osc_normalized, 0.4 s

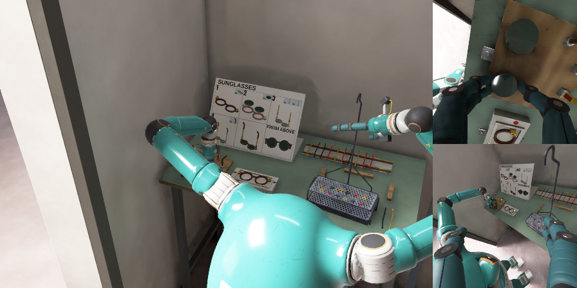R 335 -29 483, 23 78 -58, 78 -51 -37, 126, tips 0 -75 146, 12 74 147, -12 74 147. L 358 560 38, -1 -1 -100, 89 46 -2, 41, tips 0 30 145, 12 -28 147, -12 -29 147. Base. Camera -856 -442 1312, 64 50 -58, 60 -80 -3

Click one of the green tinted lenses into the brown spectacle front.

[0.000, 0.000, 0.000, 0.000, 0.000, 0.000, -1.00, 0.000, 0.000, 0.000, 0.000, 0.000, 0.000, 0.000, 0.000, 0.000, 0.008, -0.016, 0.068, 0.000, 0.000, 0.000, 0.61, 0.000, -0.056, -0.019, 0.000, 0.029, -0.013, 0.000, 0.037, -0.013, 0.000, 0.000, 0.000]
